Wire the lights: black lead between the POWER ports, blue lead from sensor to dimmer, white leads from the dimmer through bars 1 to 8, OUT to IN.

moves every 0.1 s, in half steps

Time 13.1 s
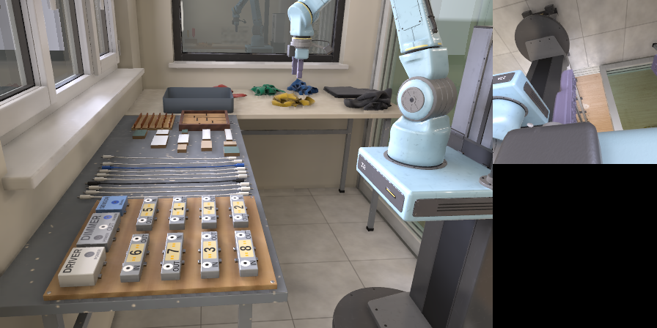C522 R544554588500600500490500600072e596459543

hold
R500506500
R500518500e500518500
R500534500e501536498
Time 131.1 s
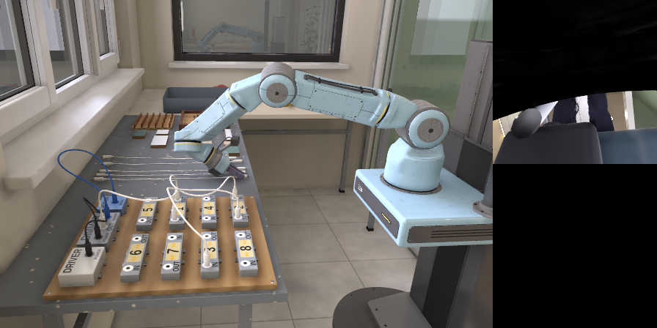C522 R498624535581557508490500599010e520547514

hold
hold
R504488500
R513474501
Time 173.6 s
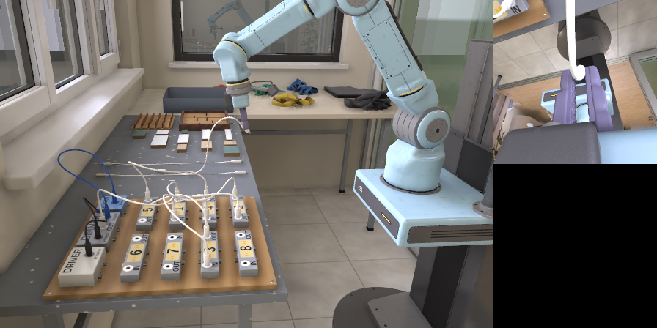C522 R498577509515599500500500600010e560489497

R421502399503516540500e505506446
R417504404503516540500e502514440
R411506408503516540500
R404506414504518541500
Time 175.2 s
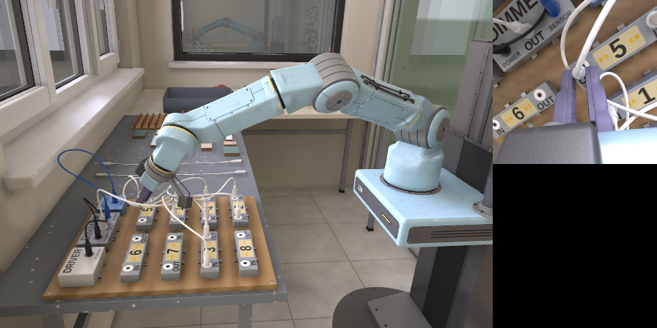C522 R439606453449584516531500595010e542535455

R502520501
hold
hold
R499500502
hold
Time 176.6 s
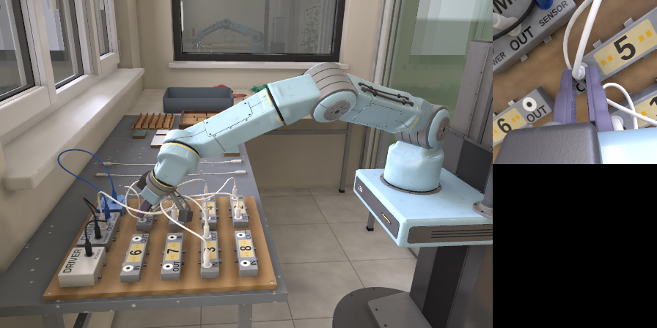C522 R439614453447583517530500595010e540540453

R500526500
R500532500
R500536500
R500530500
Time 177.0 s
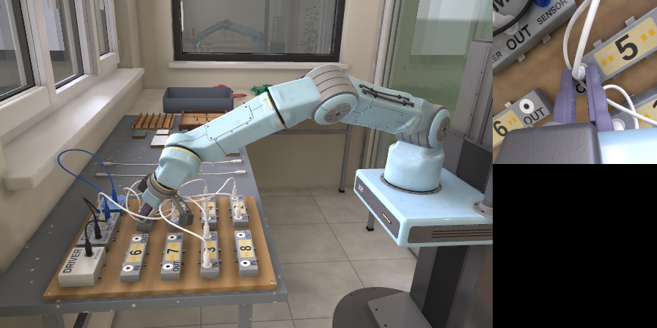C522 R439615453446582517530500595010e540541453

hold
R500518500
R500506500
R500504500
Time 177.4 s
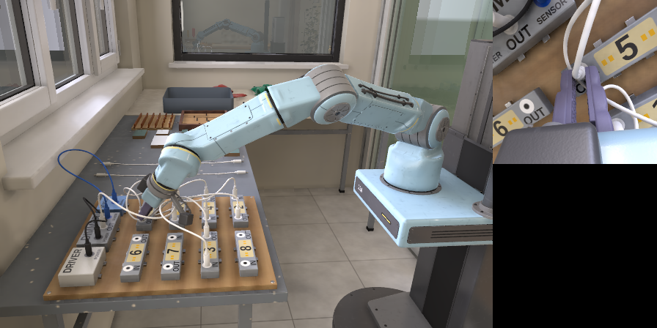C522 R439615453447583517530500595010e541541453

hold
hold
R500502500498500499511
R499502497
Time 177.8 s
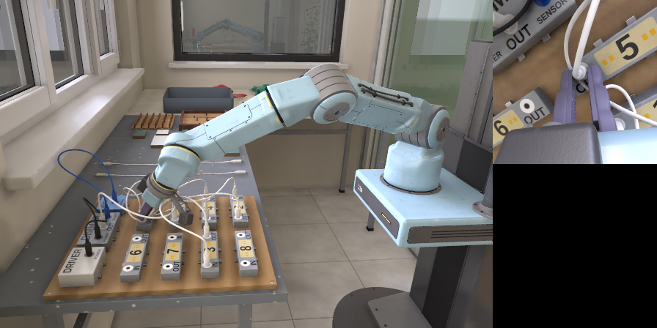C522 R439615453447583516530501595017e540541453

hold
hold
hold
R499498497
R502486494
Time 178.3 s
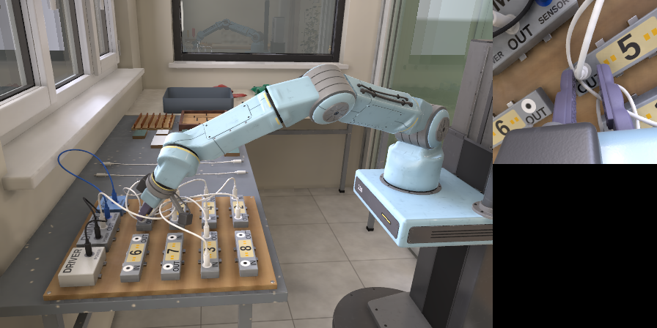C522 R439615453447583516530501595021e540541453

R507466494
R510442496
R512418497501498498500
R511416509499490493508
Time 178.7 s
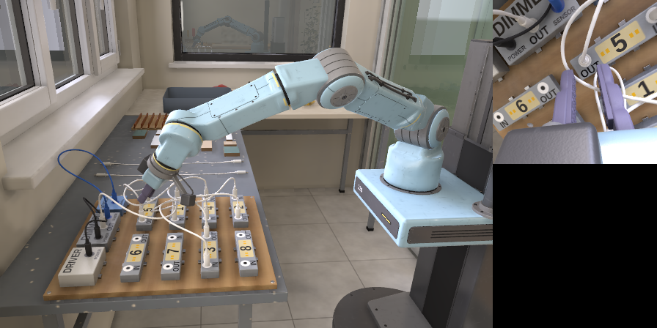C522 R442600452448584515529500596021e544533454

R506434526495478485500
R501460548497466477500e476454577
R501484559498454469500e461474592
R500498567498446464500e451496601
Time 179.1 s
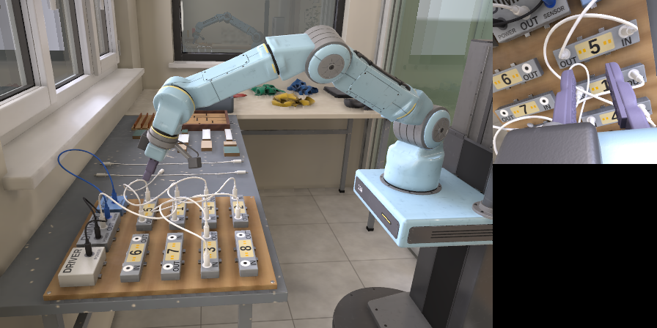C522 R442593462463593501501499600029e540523469

R499502575500444463500
R500504576505444463500
R501502574508444464500
R505502576512446466500
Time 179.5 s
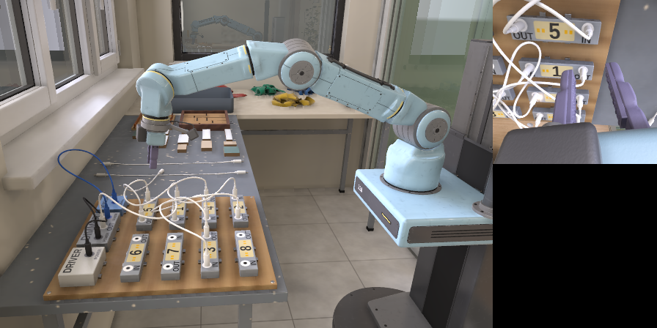C522 R442593479491599496459500591029e529530488

R508504573515450469500
R514502571519450471500
R524500577522448473500
R529502582526446474500
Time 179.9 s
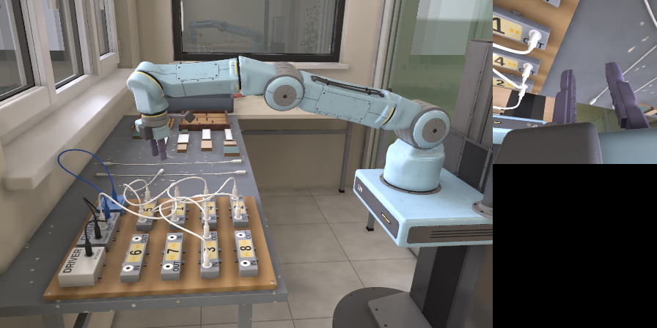C522 R446594496510599512428499569029e522545496

R521502585528444475500
R508508584531446478500
R494516582534444482500
R482516579534444486500
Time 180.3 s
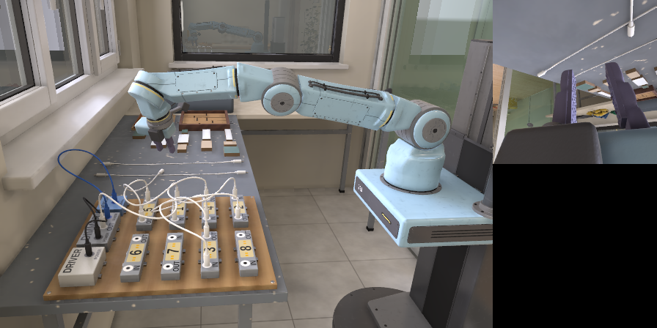C522 R446596514514590540406500533029e521549498

R464522580536444491500
R459520576535446493500
R468518567531454498500
R478514558527460503500e511450494
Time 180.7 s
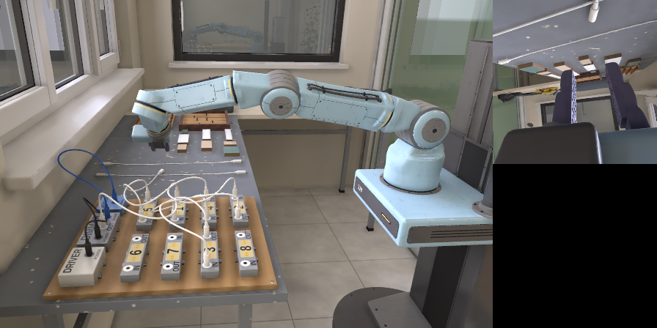C522 R439600531498577564400500497029e520550497

R484514554526460505500e514442504
R485526557528456505500e514450504
R488538549524460506500
R493554532515472506500
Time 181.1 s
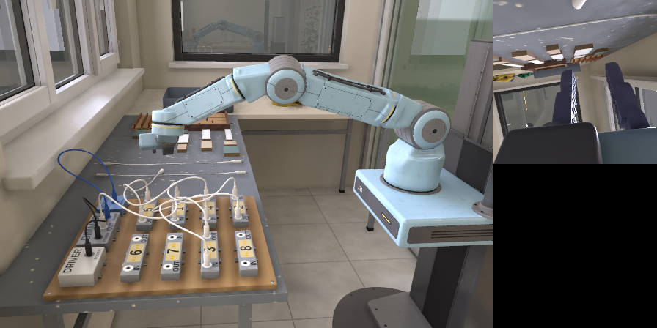C522 R436606542476563574405500469029e523541498

R496560516507484505500
R498550504504494502500
R500530500
R500516500
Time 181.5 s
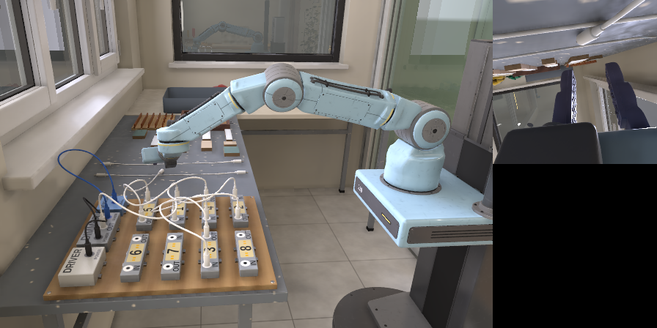C522 R436616543472561574407500464029e521546497

hold
hold
hold
R500510500500502500503
R500522500498504499500
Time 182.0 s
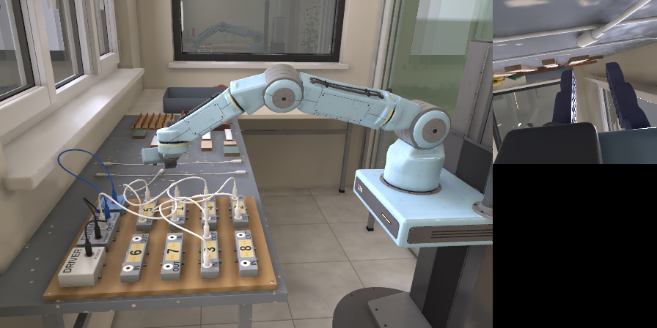C522 R436616544472561574406500465032e521547497

R497532501498506499500
R495530502
R494526500500502500500
R496516500500502500467
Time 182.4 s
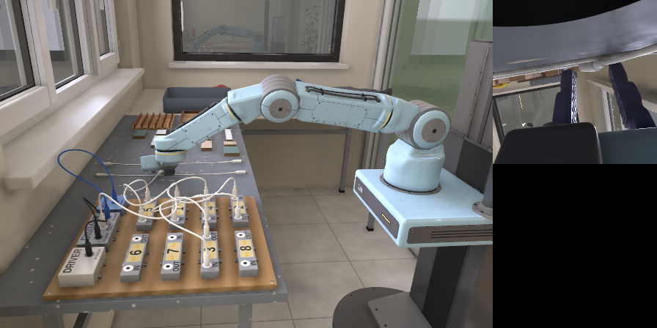C522 R435623544475562574405500468032e520553498

R493510497
R489502495
R488500497
R490502498
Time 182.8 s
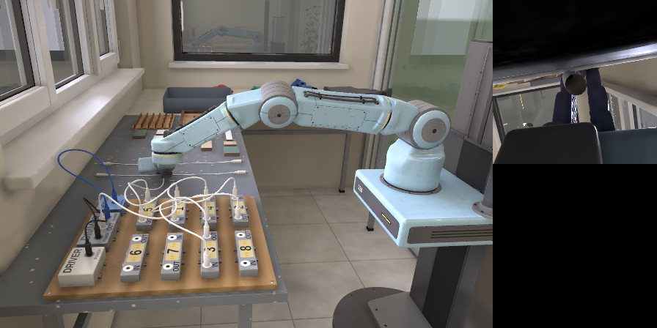C522 R433624543475562575405500468011e519557499

hold
R498500499
hold
hold
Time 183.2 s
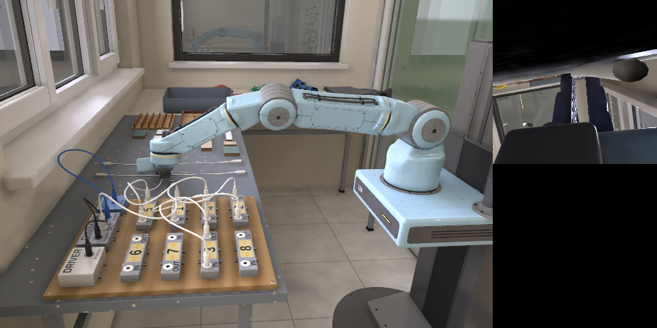C522 R432624543475562575405500468010e519558499

R498486499
R498470499
R502446490496504500500
R505432478492510499500
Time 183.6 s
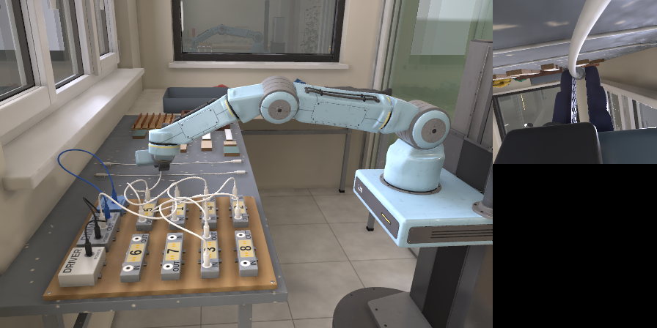C522 R432615541477563574405499470010e519554499

R508430456484520497500
R510440439476530494500
R523442421470538494500e498522488
R545440404465544496500e504494480
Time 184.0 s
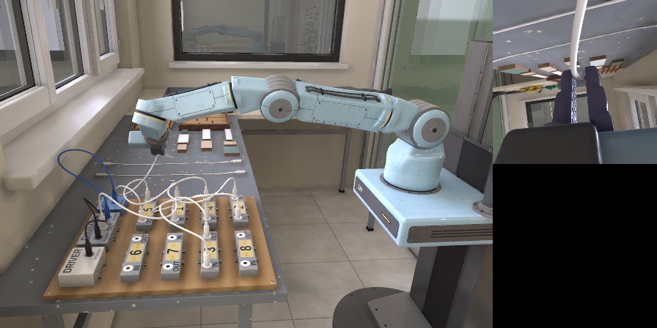C522 R436601527495577564400499494010e520553498

R556436389459548500500e510466481
R555436391457552504500
R546442391458552506500
R534454388459552511500
